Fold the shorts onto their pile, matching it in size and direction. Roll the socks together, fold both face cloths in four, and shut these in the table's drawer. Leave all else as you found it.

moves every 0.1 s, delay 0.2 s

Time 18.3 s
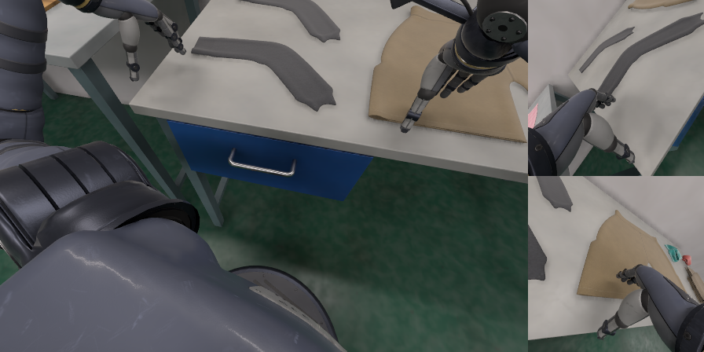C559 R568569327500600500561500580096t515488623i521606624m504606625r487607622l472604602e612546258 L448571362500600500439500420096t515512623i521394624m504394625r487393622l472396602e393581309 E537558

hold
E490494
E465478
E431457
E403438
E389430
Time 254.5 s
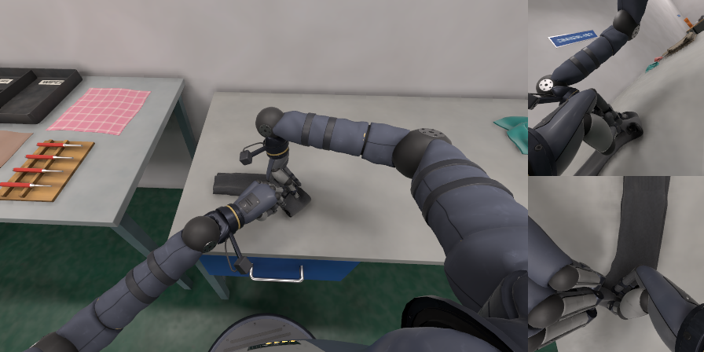C552 R522638339562557447457582537003t515534625i521552626m504552625r487547622l472549609e575579324 L514629328552575542441567454000t521456580i517452625m506457574r490460566l478462560e414625248 E488552

L505510503
L502511502
L501513502
L501512501
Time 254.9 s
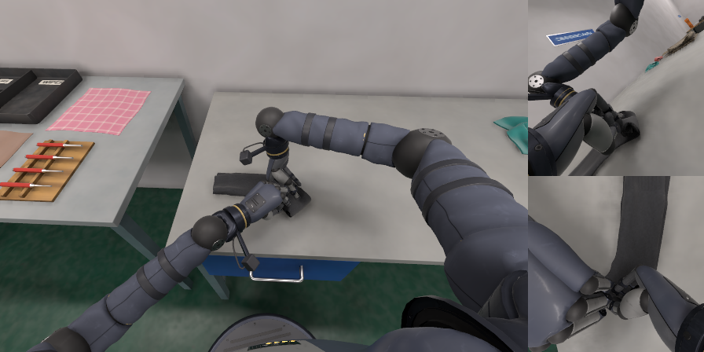C552 R522638339562557447456582537003t515534625i521552626m504552625r487547622l472549609e575579324 L517633330553574542442567454000t521456580i517452625m506457574r490460566l478462560e416626250 E488552

L500509501
L500507500
hold
hold
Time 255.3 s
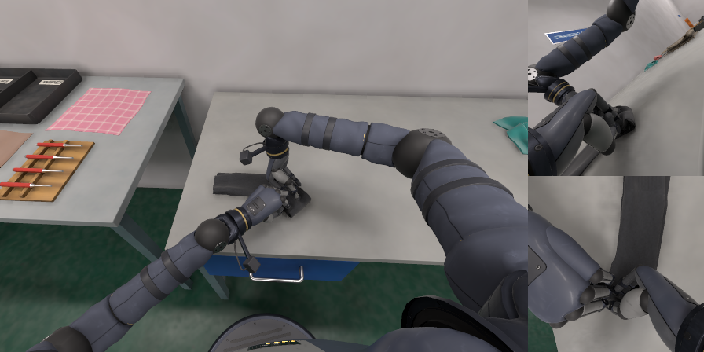C552 R522638339562557447457582537003t515534625i521552626m504552625r487547622l472549609e575579324 L517637331553574542442567454000t521456580i517452625m506457574r490460566l478462560e416626250 E488552

L500501500
hold
Ri499490496m500495498 Li500501500
R500498499t501512496i499496498m500500499r500505500l499505501 Li500502499
R499496499t500500498i500508500m500509500r500511500l498511501
R499495500t500492499i499514499m501514500r499519500l499517500
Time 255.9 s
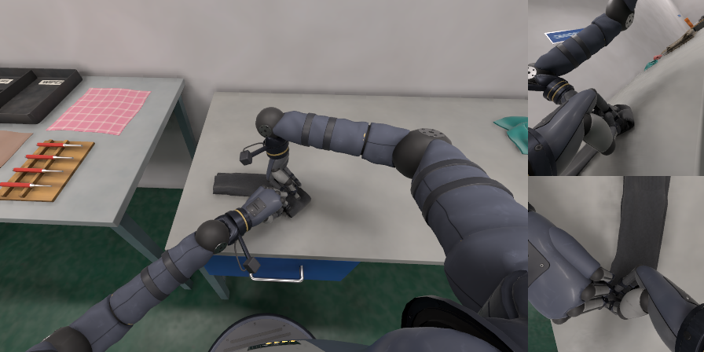C552 R522638339562557447457582537003t515534625i522553626m504552625r487547622l472549609e575579324 L517638331553574542442567454000t521456580i517451625m506457574r490460566l478462560e416626250 E488552

R498494502t500489500i500514499m501514500r501514500l501517499
R496495504t500490500m501511500r501509499l503508499
R494497505t500496500i500503500m500508500r501505500l501505500
R492499506501500501500r500503500l500502500
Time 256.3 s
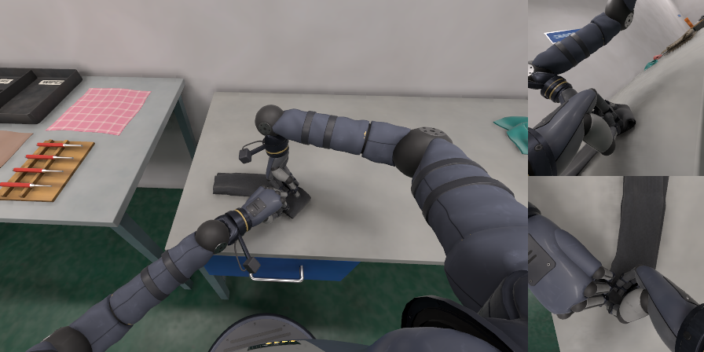C552 R522636339562557446457582537022t515529624i521565625m504565625r487564622l471566610e575578325 L517639331553574542442567454000t521456580i518455624m506457574r490460566l478462560e416626250 E488552

R491500507t500501500 Li500498501
R491500508502500502500m500502501
R491499508503500504500m500501501 Li500497501
R491499507504499505500 Li499498501
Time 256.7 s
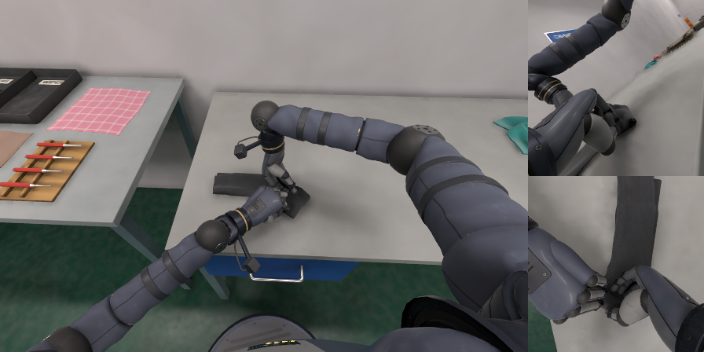C552 R519635342562558447456581538030t515525624i521568625m504571625r488569622l472570609e571578326 L517638331553574542442567454000t521456580i518454624m506457574r490460566l478462560e416626250 E488552

R491498507506499506500m499499501
R492495506507500508500
R494491506508501510500m500497500
R496487504510500512500
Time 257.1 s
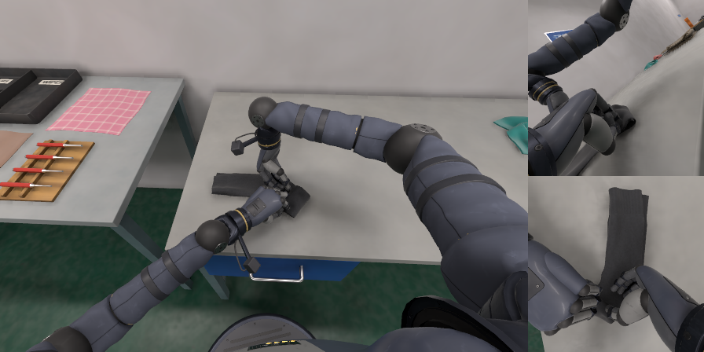C552 R515635346558566452450575542030t515525624i521568625m504571626r488569622l472571609e571577326 L517639331553574542442567454000t521456580i517451625m506457574r490460566l478462560e416626250 E488552

R498484502510500512500
R501483499510500513500
R504484497511500512500 Li500501500
R504490497507500508500
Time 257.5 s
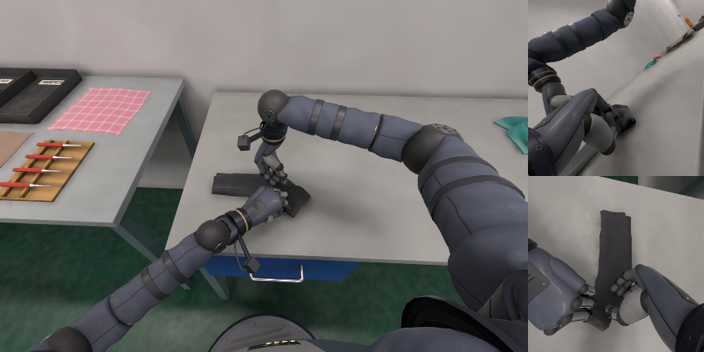C552 R512631348547579460440561551028t515525624i521568625m504569626r488569622l472571609e579576324 L517638331553574542442567454000t521456580i517451625m506457574r490460566l478462560e416626250 E488552

hold
Li500501500
hold
hold
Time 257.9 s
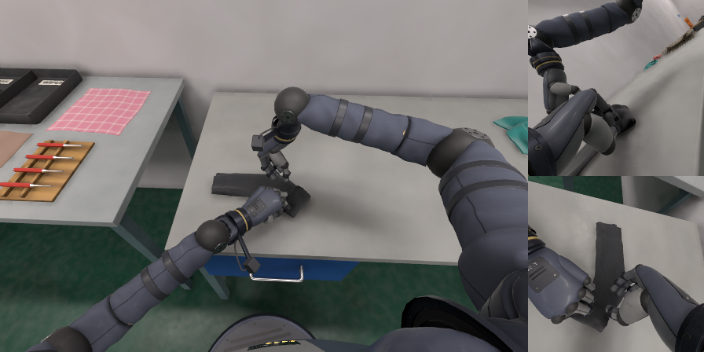C552 R513626348534589471432545558028t515525624i521568625m504569626r488569622l472571609e588576321 L517638331553574542442567454000t521456580i517452625m506457574r490460566l478462560e416626250 E488552

hold
R500500499
hold
hold
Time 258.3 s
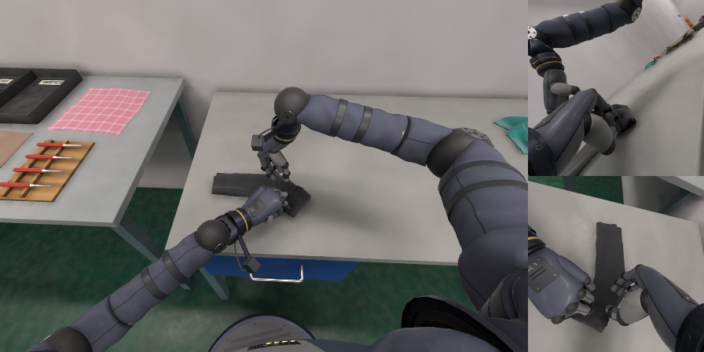C552 R513626348535589471432545558028t515525624i521568625m504569626r488569622l472571609e588576321 L517638331553574542442567454000t521456580i517452625m506457574r490460566l478462560e416626250 E488552

hold
R503499498502500502500t500491500i500509500m500509499r500509500l500509500
R506497495504500505500t500483500i500517500m500517499r500517500l500518500
R509496492507499509500t500481500i500519500m500519500r500516500l501516500
R511495491509499511500t500487500r500513500
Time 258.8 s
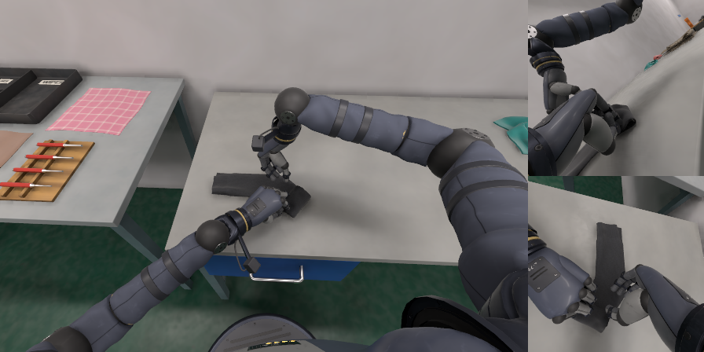C552 R513626347534590472432544558032t515524624i521570625m504570625r488571622l472573609e589576320 L517638331553574542442567454000t521456580i517452625m506457574r490460566l478462560e416626250 E488552

R511496491510499512500l500503499
R511497491510498512500l500503499
R511498491509498512500
R510500491509499513500
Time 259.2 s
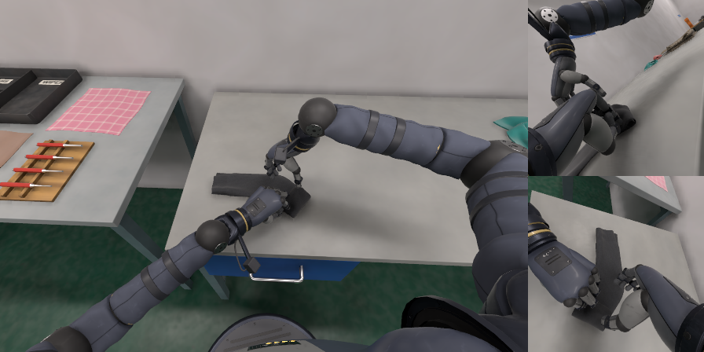C552 R517624344519597484425525562069t515505624i521589625m504589625r488589622l473589609e602577313 L517638331553574542442567454000t521456580i517452625m506457574r490460566l478462560e416626250 E488552

R510502492509499513500
R510502492509499512500
R509503492509499512500 Li500501499
R509504493509499512500
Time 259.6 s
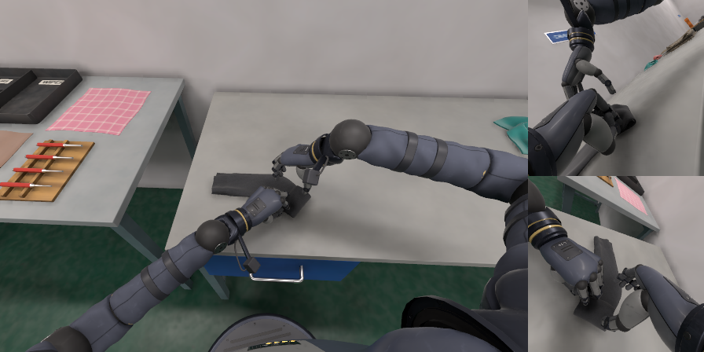C552 R521624341500600499421501562070t515504624i521589625m504589625r488590622l473592608e616576300 L517638331553574542442567454000t521456580i517452625m506457574r490460566l478462560e416626250 E488552

R507504495507499509500
R504503496505499506500 Li500503499
R502502498503499504500
Li501505498
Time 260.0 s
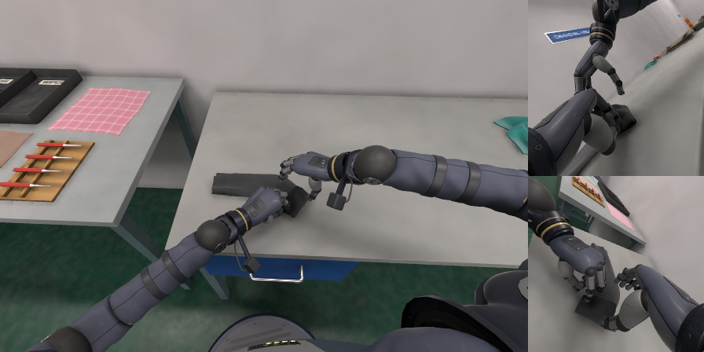C552 R524625338484598512422480559070t515504624i521589625m504589625r488590622l473592608e624574289 L517638331553574542442567454000t521456580i517453624m506457574r490460566l478462560e416626250 E488552

Li501505498
hold
Li501503499
Li500503499
